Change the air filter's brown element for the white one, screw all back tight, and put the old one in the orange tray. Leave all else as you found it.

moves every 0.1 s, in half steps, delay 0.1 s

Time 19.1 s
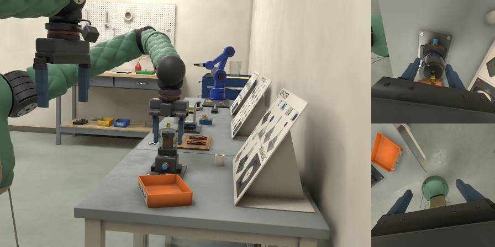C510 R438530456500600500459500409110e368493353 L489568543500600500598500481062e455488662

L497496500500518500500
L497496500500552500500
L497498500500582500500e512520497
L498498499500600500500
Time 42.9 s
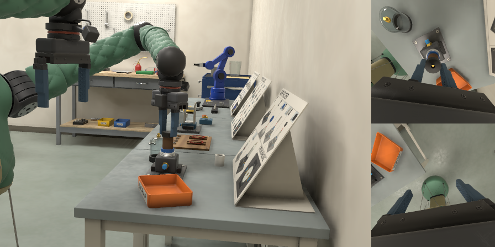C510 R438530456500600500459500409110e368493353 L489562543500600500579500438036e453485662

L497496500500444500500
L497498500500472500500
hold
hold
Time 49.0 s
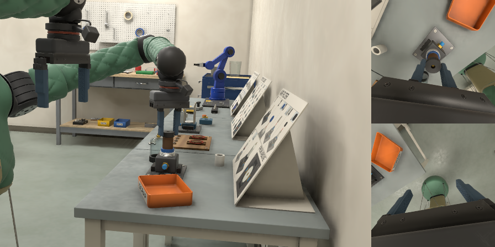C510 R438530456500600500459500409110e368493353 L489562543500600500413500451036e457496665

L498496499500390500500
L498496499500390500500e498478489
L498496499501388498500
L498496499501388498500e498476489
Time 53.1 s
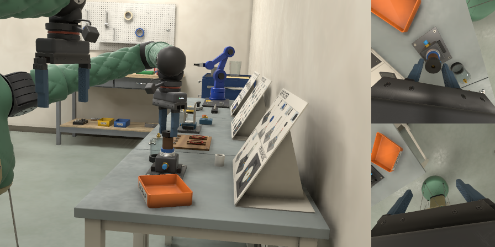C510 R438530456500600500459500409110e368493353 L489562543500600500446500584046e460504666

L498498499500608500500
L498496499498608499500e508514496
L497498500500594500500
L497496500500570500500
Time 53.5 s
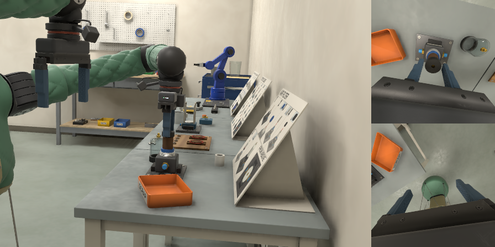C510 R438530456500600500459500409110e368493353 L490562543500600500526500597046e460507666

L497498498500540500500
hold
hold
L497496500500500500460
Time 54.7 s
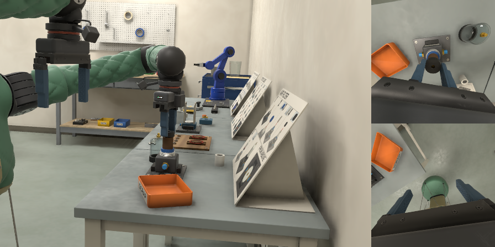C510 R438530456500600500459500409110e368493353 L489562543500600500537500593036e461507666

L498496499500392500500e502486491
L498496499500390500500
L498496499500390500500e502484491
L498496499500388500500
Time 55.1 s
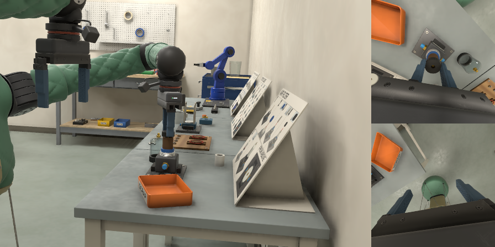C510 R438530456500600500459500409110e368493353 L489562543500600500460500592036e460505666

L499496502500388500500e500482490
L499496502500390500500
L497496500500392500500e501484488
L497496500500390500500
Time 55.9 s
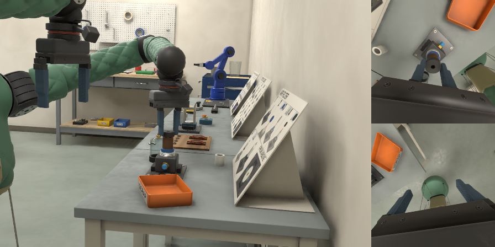C510 R438530456500600500459500409110e368493353 L490562543501600500413500451036e457496665

L497496500499390502500e500478487
L497496500499390502500
L497496500500390500500e498480489
L497496500500388500500
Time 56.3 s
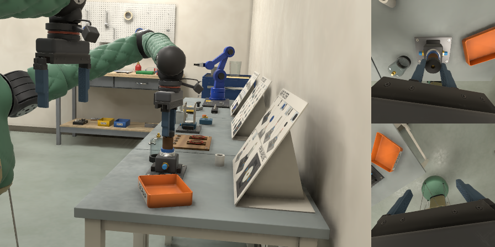C510 R438530456500600500459500409110e368493353 L490561543500600500477500403036e456492664

L496496499500392500500e498478489
L496496499500390500500e498472486
L496496499500388500500
L496496499500392500500e498476486
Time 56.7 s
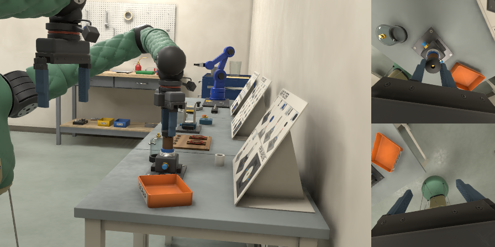C510 R439530456500600500459500409110e368493353 L490561543500600500557500418036e454486663

L496496499500408500500
L497496498500428500500
L498498499500458500500e502488487
hold
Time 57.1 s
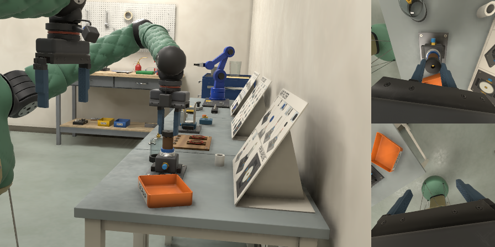C510 R438530456500600500459500409110e368493353 L489561543500600500597500474036e452482662

hold
hold
L498498499500500500510
hold
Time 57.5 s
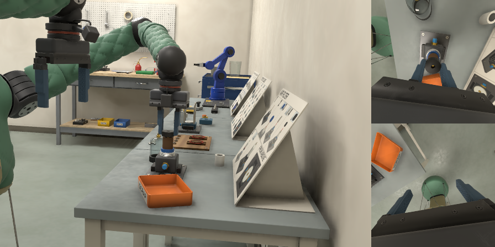C510 R438530456500600500459500409110e368493353 L489561543500600500598500480036e452481661

hold
hold
L496496499498506499500
L497496500498530499500
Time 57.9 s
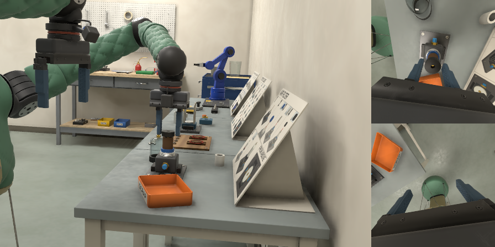C510 R438530456500600500459500409110e368493353 L490562543500600500598500480046e452481661

L497496500500558500500
L497498500500584500500e516520495
L497498500500602500500
L497496500500610500500e517526498
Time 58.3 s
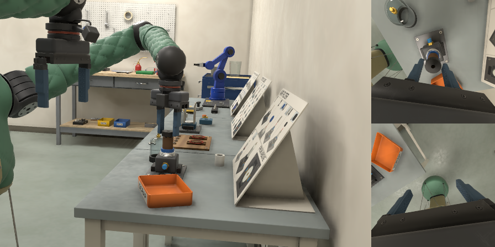C510 R439530456500600500459500409110e368493353 L489561543500600500577500436046e453484662

L498498499500612500500
L498496499501612498500e516524495
L497498500500610500500
L497498500500610500500e514522495
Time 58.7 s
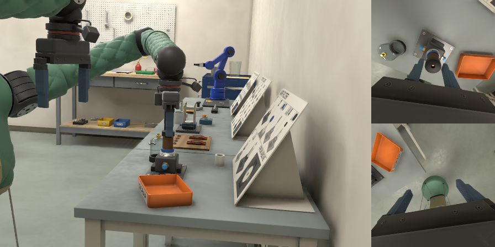C510 R438530456500600500459500409110e368493353 L489561543500600500504500400046e455490664

L499498502500610500500
L498496499500610500500e514520495
L498498499500610500500
L497496498500608500500e515520494
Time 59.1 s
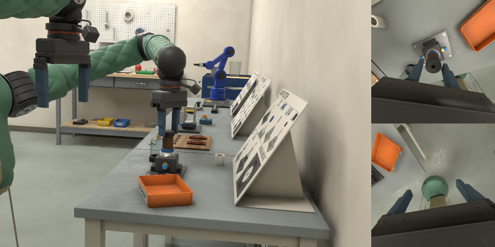C510 R438530456500600500459500409110e368493353 L490561543500600500429500430046e457495665

L497498500500610500500
L497498500500610500500e512518494
L497498500500610500500
L498496499501612498500e512518494
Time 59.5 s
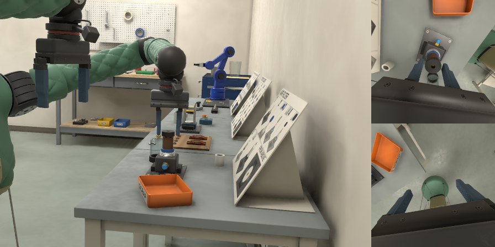C510 R438530456500600500459500409110e368493353 L489561543500600500400500506046e458499665

L498498499501610498500
L498496499500610500500e511516496
L497498500500610500500
L497496500500612500500e509514494
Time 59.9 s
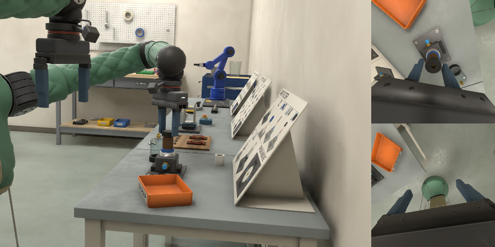C510 R438530456500600500459500409110e368493353 L490561543500600500438500578046e459503666

L496498499500610500500
L497496498500608500500e512516491
L498498499500606500500
L498498499500592500500e509514494
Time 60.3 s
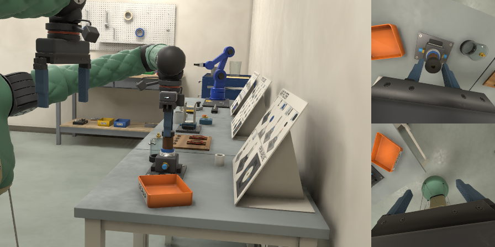C510 R438530456500600500459500409110e368493353 L489561543500600500516500599046e460506666

L497498500500570500500
L497496500500542500500
hold
L498498499
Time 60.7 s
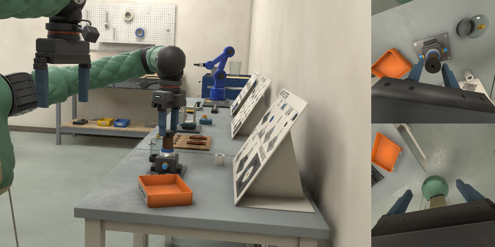C510 R438530456500600500459500409110e368493353 L489561543500600500556500583046e461509666

L498498499500500500460
L498498499500500500460
L497496500500500500460
L497496500500500500463
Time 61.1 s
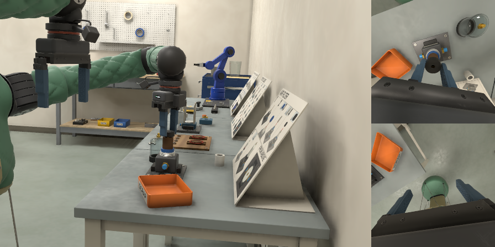C510 R438530456500600500459500409110e368493353 L489562543500600500556500583036e461509666

L497496500500494500500
L497496500500470500500e504492491
L497496500500442500500
L497496500500416500500
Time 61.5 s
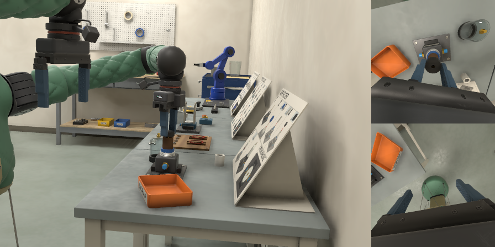C510 R438530456500600500459500409110e368493353 L489562543500600500543500590036e461508666

L497496500500398500500e502486491
L497496500500392500500
L497496500501390498500e502484491
L497496500501388498500
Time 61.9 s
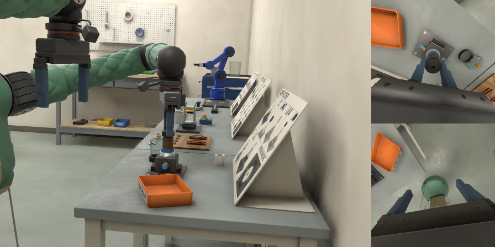C510 R438530456500600500459500409110e368492353 L489561543500600500470500595036e460505666

L498496499500390500500e502484491
L497496500500390500500
L497496500500388500500e500482490
L497496500500388500500
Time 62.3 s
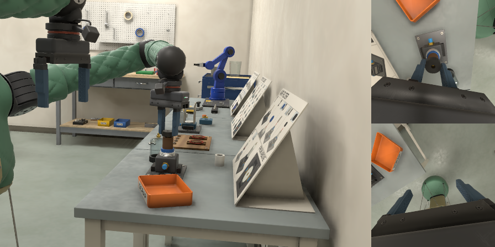C510 R438530456500600500459500409110e368492353 L489561543500600500409500542036e459502666

L497496500500388500500e500482490
L498496499500390500500
L498496499500390500500e501480488
L498496499500390500500
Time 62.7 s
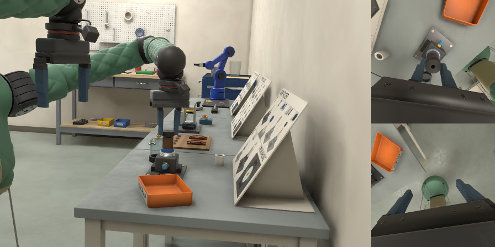C510 R438530456500600500459500409110e368493353 L489561543500600500408500460036e458498665

L497496500500390500500e500480487
L497496500500388500500
L497496500500388500500e498476486
L498496499500388500500
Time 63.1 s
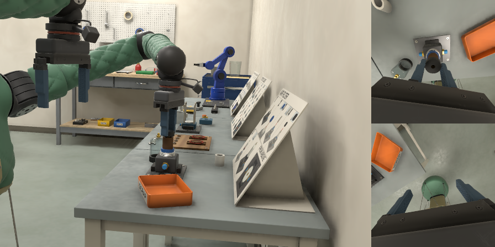C510 R438530456500600500459500409110e368493353 L489561543500600500468500405036e456494665

L498496499500390500500e501478486
L498496499500390500500
L497496500500388500500e498476486
L497496500500390500500
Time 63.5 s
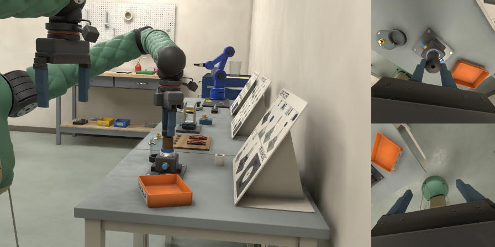C510 R438530456500600500459500409110e368492353 L489561543500600500548500412036e455488663

L497496500500392500500e496474485
L497496500500406500500
L497496500500426500500
L497496500500460500500
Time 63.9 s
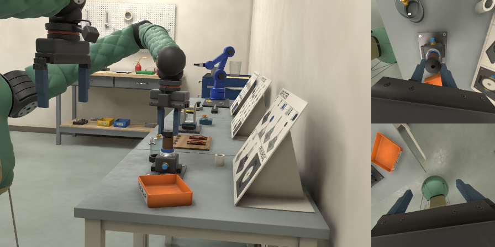C510 R438530456500600500459500409110e368493353 L489561543500600500595500469036e453483662

hold
L497496500500498500500
Le507496488
hold
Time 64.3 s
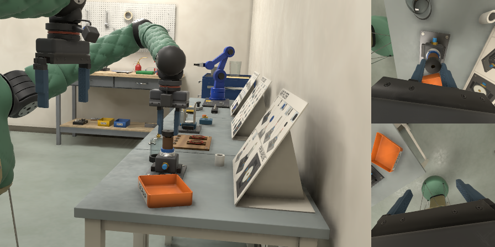C510 R438530456500600500459500409110e368493353 L489561543500600500598500480036e452482662

hold
L497496500500500500510
hold
hold
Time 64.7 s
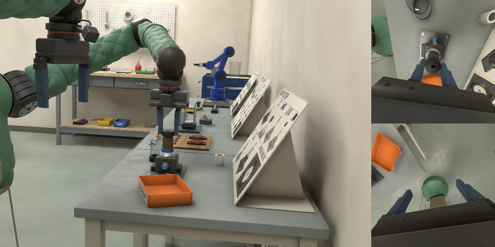C510 R438530456500600500459500409110e368493353 L489561543500600500598500480046e452482662

hold
L498498499500504500500
L498498499500528500500
L498498499500558500500e514516495
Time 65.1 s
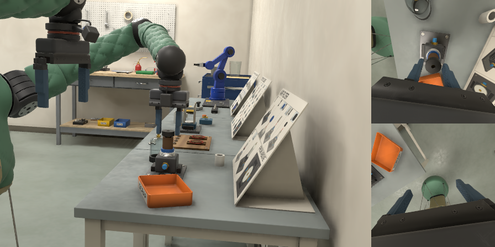C510 R438530456500600500459500409110e368493353 L489561543500600500597500476046e452482662

L497498500500584500500
L497496500500602500500e516524495
L497496500500608500500
L498496499500612500500e517526498
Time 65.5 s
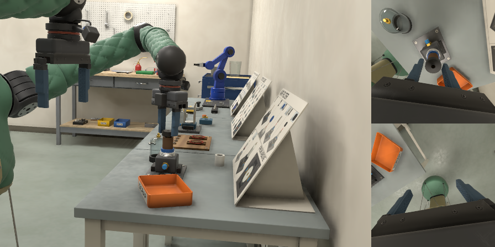C510 R438530456500600500459500409110e368493353 L489561543500600500562500422046e454486663

L497498500501612498500
L498498499501610498500e515522496
L497498500500608500500
L497496500500610500500e512522497
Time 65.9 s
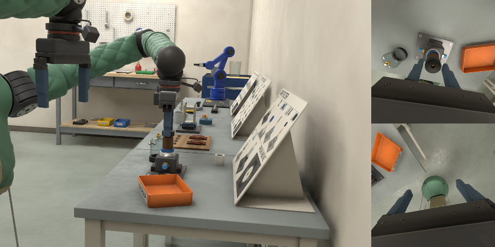C510 R438530456500600500459500409110e368493353 L489561543500600500482500402046e456491664

L497498500500608500500
L498498499500612500500e515522494
L498498499500612500500
L498496499500612500500e513516492
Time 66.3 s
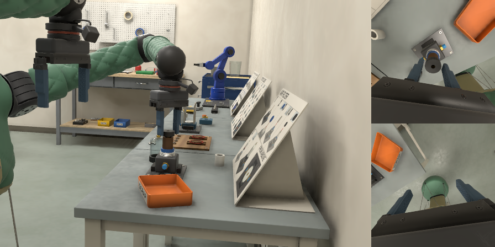C510 R438530456500600500459500409110e368493353 L489561543500600500416500446046e457496665

L497498500500612500500
L497496500501610498500e512518494
L497498500501610498500
L498496499500608500500e510514493
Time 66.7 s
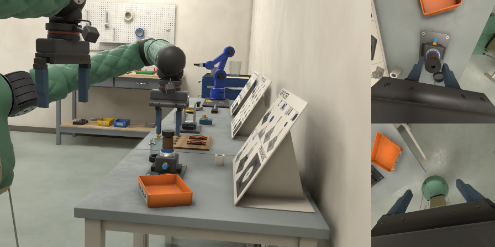C510 R438530456500600500459500409110e368493353 L489561543500600500404500527046e458500666

L498498499500608500500
L498496499500610500500e512518494
L497498500500610500500
L497498500500610500500e510516493
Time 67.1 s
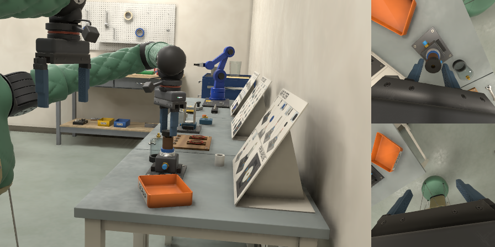C510 R438530456500600500459500409110e368493353 L490561543500600500454500589046e460504666

L497498500500612500500
L497496498500610500500e510514493
L497498498500592500500
L498496499500570500500
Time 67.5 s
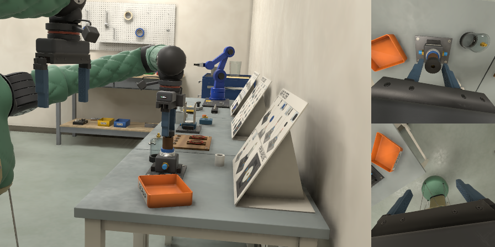C510 R438530456500600500459500409110e368493353 L489561543500600500534500594046e461507666

L498496499500540500500
L497498500
hold
L497496500498500499460
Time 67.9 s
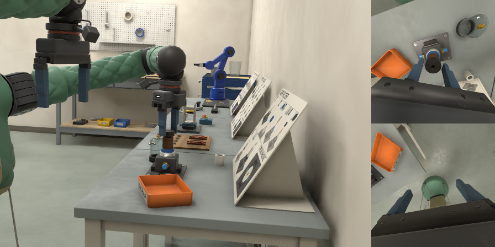C510 R438530456500600500459500409110e368493353 L489561543500600500556500583046e461509666

L498496499498500499460
L498496499500500500460
L498498499500500500460
L498498499501500498490e506494489
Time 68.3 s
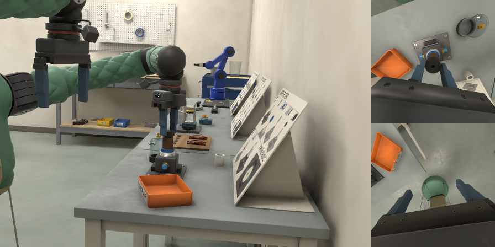C510 R438530456500600500459500409110e368493353 L489561543500600500556500583037e461509666

L498498499501500498490
L498498499500496500490
L498496499500472500500
L498496499500442500500
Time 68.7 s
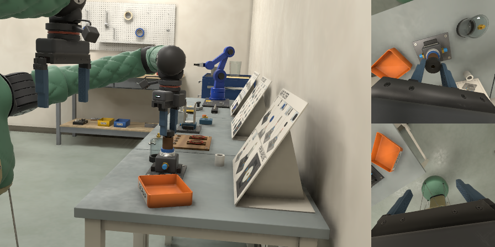C510 R438530456500600500459500409110e368493353 L489561543500600500553500585036e461508666

L498496499500414500500e503488492
L498496499500398500500
L498496499500390500500e500484493
L498496499500390500500
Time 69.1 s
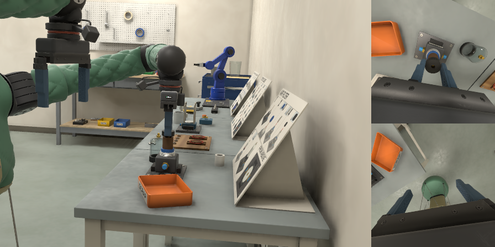C510 R438530456500600500459500409110e368492353 L489561543500600500490500599036e460506666

L498496499500390500500e500484493
L497496500500388500500
L497496500500390500500e500482490
L497496500500388500500
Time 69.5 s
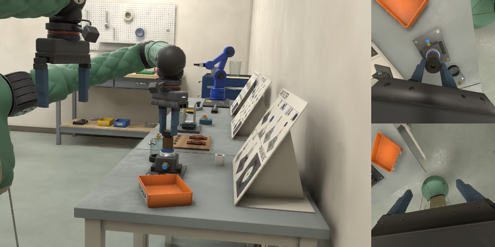C510 R438530456500600500459500409110e368493353 L489561543500600500420500560036e459503666

L497496500500388500500e500482490
L497496500500392500500
L497496500500390500500e501482488
L497496500500390500500
